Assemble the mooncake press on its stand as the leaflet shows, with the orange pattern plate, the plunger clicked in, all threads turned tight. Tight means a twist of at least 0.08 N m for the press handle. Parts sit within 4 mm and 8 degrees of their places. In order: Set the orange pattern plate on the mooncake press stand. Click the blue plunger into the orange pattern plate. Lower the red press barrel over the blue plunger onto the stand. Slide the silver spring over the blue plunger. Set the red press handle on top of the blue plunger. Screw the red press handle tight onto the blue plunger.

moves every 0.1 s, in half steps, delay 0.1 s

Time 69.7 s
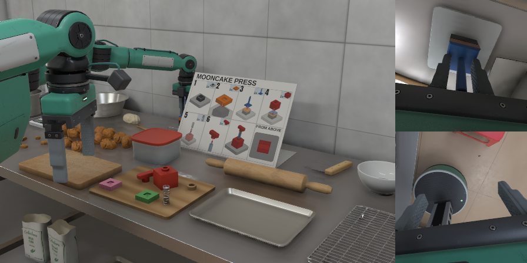C517 R448568427501600500485500401110e383529361 L491625712500600500584500445031e408557670

L492458494500500500537
L469450477500502500500
L442456460500504500500
L422466447500508498500
L413472440500510500500
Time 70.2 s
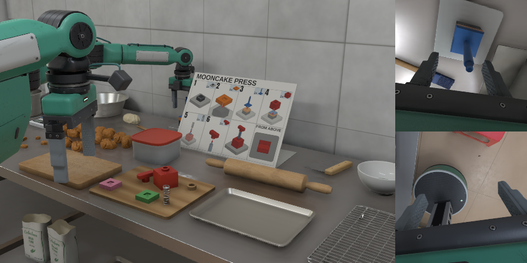C517 R448568427501600500486500401110e383529361 L483616707500600500582500443068e392554675

Re504500502 L411478432500510500500e397504514
L417480424498508500500e406510508
L430484413498510500500
L444486404498510502500
L463492395498510502500
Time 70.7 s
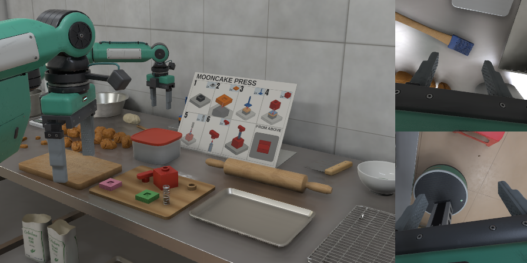C517 R448568427501600500485500401110e383529361 L463611687501600501577500436068e369555677

L483496389498510500500
L499500388500510500500
L509502388500510500500e530502499
L515504387498510500500e542504500
L517502387498510500500
